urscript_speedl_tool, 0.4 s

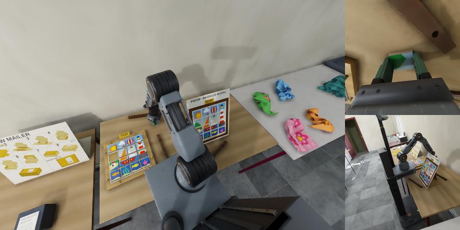R -130 735 500, 0 100 0, 52 0 85, 49. Base. Camera 753, 0 80 60, 100 0 0

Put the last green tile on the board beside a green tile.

speedl(in_tool([0.001, -0.011, -0.024, 0.00, 0.00, -0.03]), a=5)
rq_move(137)
set_base([0.000, 0.000, 0.000])
